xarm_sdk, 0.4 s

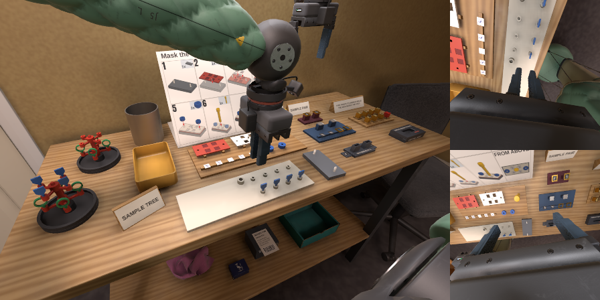R 573 -547 266, 0 0 -100, 0 -100 0, 110. L 414 -284 117, 0 0 -100, -100 9 0, 16. Camera 135 -49 391, 71 -39 -58, -48 -88 0
right.set_servo_cartesian([573.2, -547.0, 265.9, -179.9, 0.1, 0.0])
right.set_gripper_position(850)
left.set_servo_cartesian([413.9, -284.1, 117.1, -179.7, 0.3, -95.2])
left.set_gripper_position(121)

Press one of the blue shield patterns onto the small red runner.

right.set_servo_cartesian([574.3, -546.5, 265.9, -179.9, 0.2, 0.0])
left.set_servo_cartesian([401.4, -297.1, 60.0, -179.8, 0.0, -95.2])
